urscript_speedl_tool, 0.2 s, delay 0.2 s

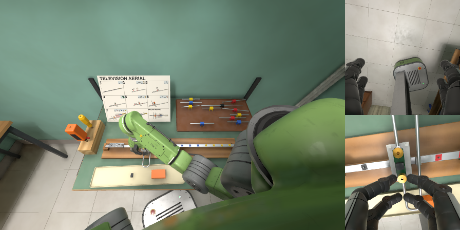R -155 690 254, 0 100 -6, 100 0 -10, 16, tips 18 -17 147, 18 15 146, -18 9 144, -18 -8 144. L -484 636 -311, 0 100 0, -15 0 99, 126, tips 18 74 147, 18 -74 147, -18 -74 147, -18 74 147. Base. Head -25 55. Camera 770, 0 82 57, 100 0 0

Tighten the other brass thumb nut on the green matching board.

speedl(in_tool([-0.002, 0.021, 0.000, -0.07, 0.00, -1.12]), a=5) # right
rq_move(215) # right
set_thumb([0.000, 0.000, 0.000]) # right
set_index([0.000, 0.006, 0.006]) # right
set_middle([0.000, 0.016, 0.006]) # right
set_ring([0.000, -0.016, 0.006]) # right
speedl(in_tool([0.000, 0.000, 0.000, 0.00, 0.00, 0.00]), a=5) # left
rq_move(0) # left
set_thumb([0.000, 0.000, 0.000]) # left
set_index([0.000, 0.000, 0.000]) # left
set_middle([0.000, 0.000, 0.000]) # left
set_ring([0.000, 0.000, 0.000]) # left
set_base([0.000, 0.000, 0.00])
set_head([0.00, 0.00])
